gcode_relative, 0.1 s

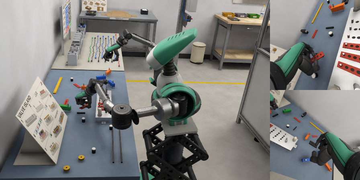R 376 -422 224, 0 1 -100, 100 0 0, 12, tips 17 27 106, 17 66 108, 6 43 74, -10 40 66, -21 40 59. L 533 -69 58, 0 1 -100, -75 66 1, 7, tips 18 -31 107, 18 -62 108, 7 -45 63, -10 -43 56, -22 -42 51. Base. Camera 417 1394 897, -11 -89 -44, -99 9 7

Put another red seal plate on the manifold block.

T1 G91 G1 X0.0 Y0.0 Z0.0 A0.0 B0.0 C0.0 S12.6
T2 G91 G1 X-10.3 Y-14.4 Z2.0 A0.0 B0.3 C-5.7 S0.0
T2 M100 (index) -0.2 0.9 -0.3
